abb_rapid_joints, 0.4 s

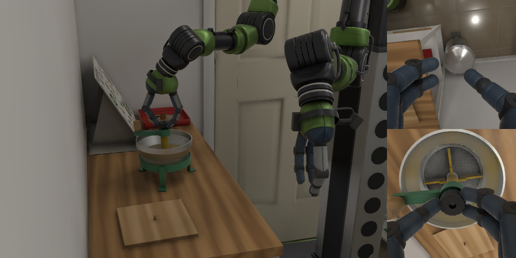R joints -39 29 66 -35 -74 -119, 586 105 174, 0 0 -100, -95 32 0, 22, tips 0 -20 144, 12 19 146, -12 19 145. L joints 48 9 101 -21 -76 -149, 383 611 209, 0 0 -100, 17 99 0, 30, tips 0 24 146, 12 -23 147, -12 -23 147. Torso joints 773. Base. Camera 737 1266 569, -19 -92 -34, -98 21 -1
T_ROB_R: MoveAbsJ [-38.6,28.9,66.2,-34.6,-73.8,-119.1], vmax, fine, tool0;
T_ROB_R: g_MoveTo 21.7;
T_ROB_R: Set_thumb [0.0,-20.0,144.4];
T_ROB_R: Set_index [11.5,18.8,146.2];
T_ROB_R: Set_middle [-11.5,18.7,145.4];
T_ROB_L: MoveAbsJ [47.9,8.9,101.3,-20.7,-75.8,-148.7], vmax, fine, tool0;
T_ROB_L: g_MoveTo 29.6;
T_ROB_L: Set_thumb [0.0,23.8,145.7];
T_ROB_L: Set_index [11.5,-23.1,146.5];
T_ROB_L: Set_middle [-11.5,-22.7,146.7];
Set_torso [773.5];
Set_base [0.0,0.0,0.0];

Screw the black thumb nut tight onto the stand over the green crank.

T_ROB_R: MoveAbsJ [-38.5,28.8,65.4,-34.6,-72.9,-118.8], vmax, fine, tool0;
T_ROB_R: g_MoveTo 4.0;
T_ROB_R: Set_thumb [0.0,8.4,129.4];
T_ROB_R: Set_index [11.5,-6.5,135.3];
T_ROB_R: Set_middle [-11.5,-2.8,136.5];
T_ROB_L: MoveAbsJ [47.9,9.0,101.2,-20.8,-75.8,-148.7], vmax, fine, tool0;
T_ROB_L: g_MoveTo 29.9;
T_ROB_L: Set_index [11.5,-23.3,146.5];
T_ROB_L: Set_middle [-11.5,-22.7,146.6];
Set_base [-0.1,0.1,0.0];
